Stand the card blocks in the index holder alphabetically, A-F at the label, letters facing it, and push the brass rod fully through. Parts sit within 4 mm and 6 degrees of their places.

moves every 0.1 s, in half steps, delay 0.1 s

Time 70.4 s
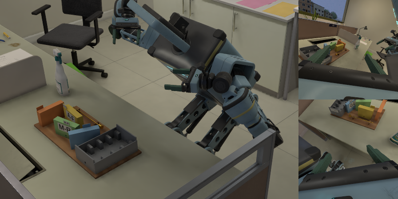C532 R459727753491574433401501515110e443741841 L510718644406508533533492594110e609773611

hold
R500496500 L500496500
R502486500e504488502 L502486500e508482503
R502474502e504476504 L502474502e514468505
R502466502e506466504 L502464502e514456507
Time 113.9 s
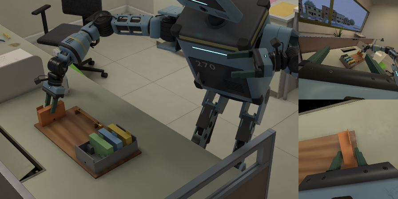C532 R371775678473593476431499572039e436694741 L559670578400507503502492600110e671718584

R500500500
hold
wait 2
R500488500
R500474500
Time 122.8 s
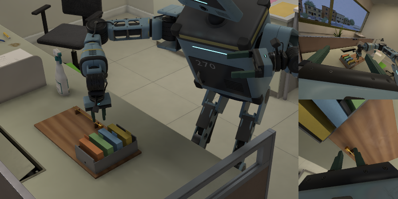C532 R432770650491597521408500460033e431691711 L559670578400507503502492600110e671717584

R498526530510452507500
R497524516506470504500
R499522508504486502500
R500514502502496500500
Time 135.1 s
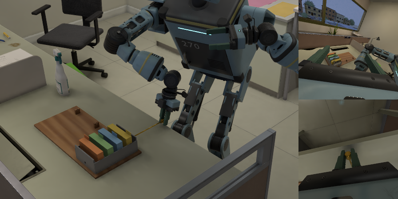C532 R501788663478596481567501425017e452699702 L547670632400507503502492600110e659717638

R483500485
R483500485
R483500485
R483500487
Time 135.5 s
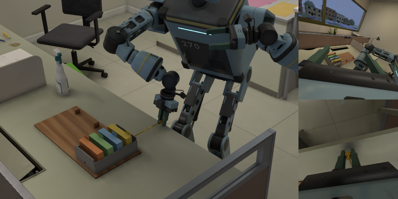C532 R499788661478596481566501425017e451699703 L547670632400507503502492600110e659717638

R483498487
R483498485
R483500485
R485500487
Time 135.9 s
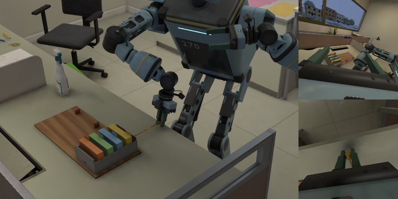C532 R498788660478596481566501425017e451699703 L547670632400507503502492600110e659717638

hold
hold
hold
R487500487
R479502483
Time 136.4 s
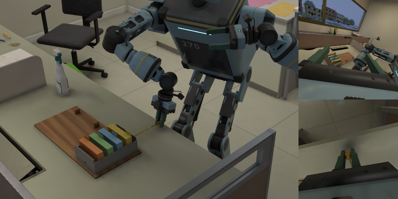C532 R497788659478596481566501425017e450698703 L547670632400507503502492600110e659717638

R477502480
R477502480
R477500480
R477500482
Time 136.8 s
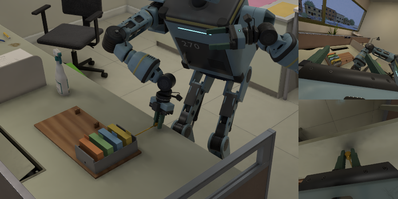C532 R494788657478596481566501425017e450698704 L547670632400507503502492600110e659717638

R477500480
R477500480
R477500480
R477500480
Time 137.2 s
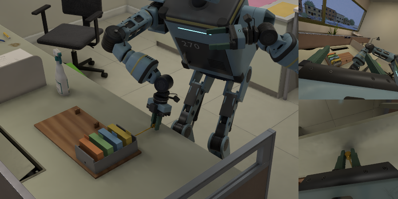C532 R491788654478596481566501425017e449698704 L547670632400507503502492600110e659717638

R477500480
R477500482
R477500482
R477500480
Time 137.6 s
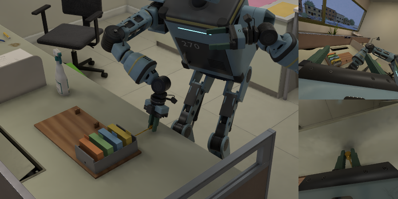C532 R488788652478596481567501425017e448698705 L547670632400507503502492600110e659717638

R477500480
R477500480
R477500480
R477500480
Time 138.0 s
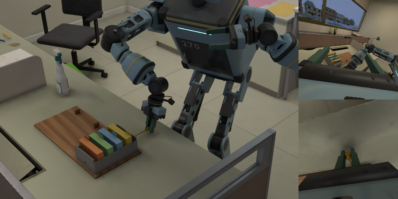C532 R485788649478596481566501425017e448698705 L547670632400507503502492600110e659717638

R477500482
R479500483
R483500487
hold
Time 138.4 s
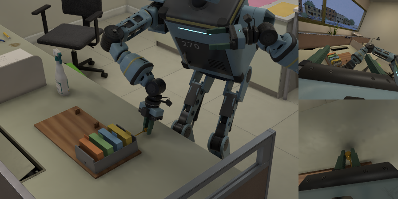C532 R482788646478596481566501425017e448699705 L547670632400507503502492600110e659717638

hold
hold
R487500489
R481500485
R479500483
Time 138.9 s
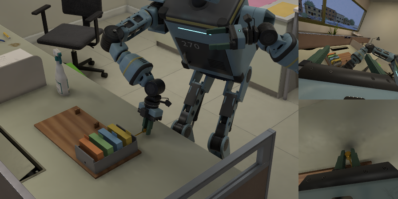C532 R482788646478596481566501425017e448699705 L547670632400507503502492600110e659717638

R477500480
R477500480
R479500483
R479500483
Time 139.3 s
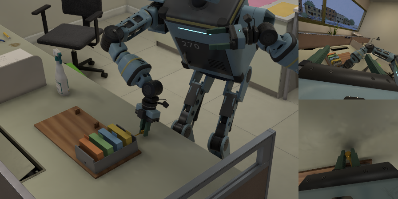C532 R479788643478596481566501425017e448699705 L547670632400507503502492600110e659717638

R479500483e502496498
R479500483e502496498
R479500483
R479500481
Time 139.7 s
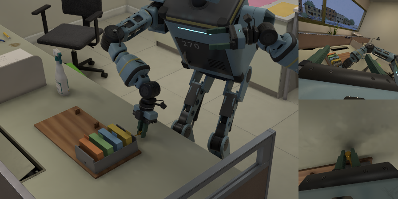C532 R476788641478596481566501425017e448699705 L547670632400507503502492600110e659717638

R479500481
R479500481
R479500483
R479500483
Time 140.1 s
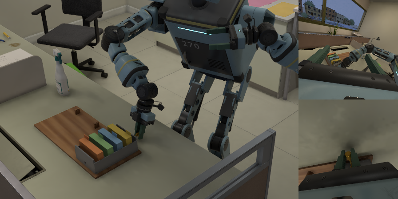C532 R473788638478596482566501425017e448699705 L547670632400507503502492600110e659717638

R479500481
R479500481
R479500483
R479500483
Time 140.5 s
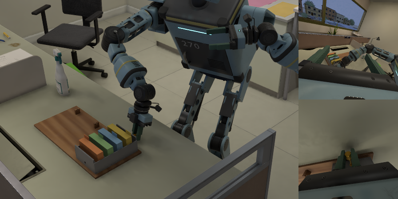C532 R470788636478596482566501425017e449700705 L547670632400507503502492600110e659717638

R479500481
R479500481
R479500481
R479500481
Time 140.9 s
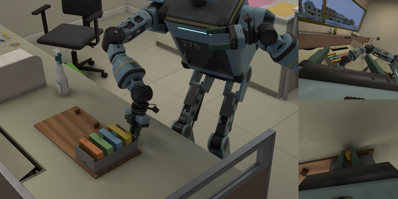C532 R467788633478596482566501425017e449700704 L547670632400507503502492600110e659717638

R481500483
R483500483
R483500485
R485500487498500500500
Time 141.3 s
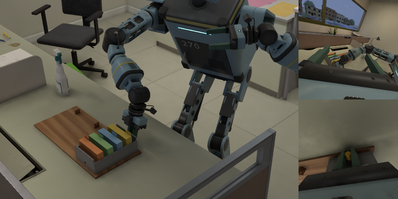C532 R465788631478596482566501425017e450701704 L547670632400507503502492600110e659717638

R489500487
R491500489
R491500491
hold
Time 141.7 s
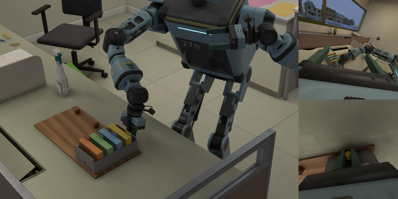C532 R464788630478596482566501425017e450701704 L547670632400507503502492600110e659717638

hold
R496498496
R500498500498498502517
hold
R500500502
hold
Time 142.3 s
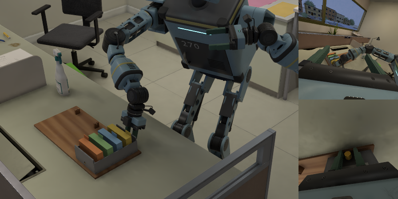C532 R464788630478596481567500426034e450701704 L547670632400507503502492600110e659717638

hold
hold
hold
R504492504
R509484511
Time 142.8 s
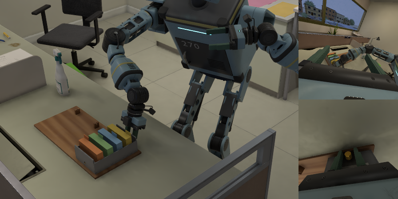C532 R464788630478596481567500426034e449700704 L547670632400507503502492600110e659717638

R519470515
R525458520
R526442524
R526432524
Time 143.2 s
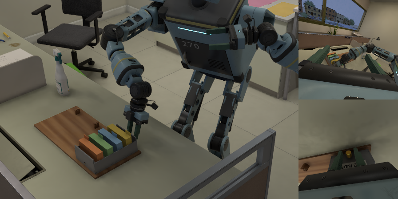C532 R469780634478596481567500426034e447694706 L547670632400507503502492600110e659717638

R527432522e491448509
R523442520
R515458515
R507474509
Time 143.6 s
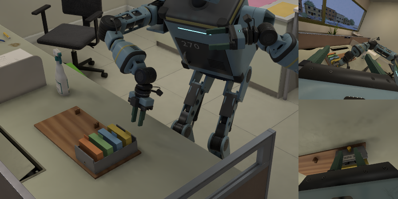C532 R474767639478596480567500426034e445685708 L547670632400507503502492600110e659717638

R504488504
hold
hold
hold
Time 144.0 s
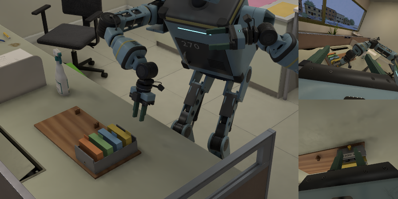C532 R475764640478596481567500425034e445684708 L547670632400507503502492600110e659717638

hold
hold
hold
hold
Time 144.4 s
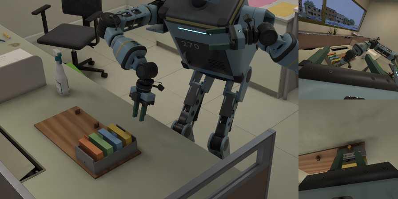C532 R475764639478596481567500425034e445684708 L547670632400507503502492600110e659717638

hold
hold
hold
hold
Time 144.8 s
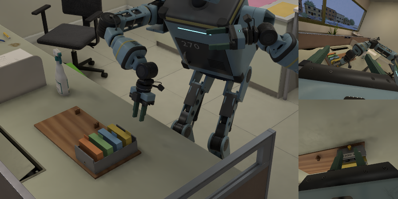C532 R475764639478596481567500425034e445684708 L547670632400507503502492600110e659717638

done
